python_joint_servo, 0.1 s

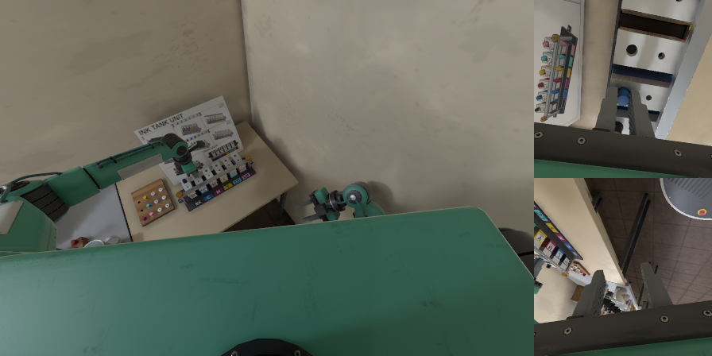R joints -21 24 -4 130 -120 87 -101, 314 -160 185, 4 67 -74, -82 -40 -41, 44. L joints 55 45 -83 87 65 -71 -18, 577 286 105, 0 0 -100, -88 -47 0, 14. Torso joints 853. Base. Head -6 61. Camera 117 -7 826, 49 -5 -87, -11 -99 0
right.servo_j([-0.361, 0.414, -0.077, 2.266, -2.102, 1.512, -1.765])
right.gripper.move(0.044)
left.servo_j([0.952, 0.777, -1.442, 1.510, 1.139, -1.241, -0.307])
left.gripper.move(0.014)
torso.move(0.853)
base.move(0.000, 0.000, 0.000)
head.move(-0.106, 1.058)

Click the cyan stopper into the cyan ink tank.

right.servo_j([-0.354, 0.413, -0.079, 2.262, -2.101, 1.515, -1.762])
left.servo_j([0.940, 0.764, -1.445, 1.482, 1.136, -1.223, -0.318])
left.gripper.move(0.000)
head.move(-0.104, 1.058)
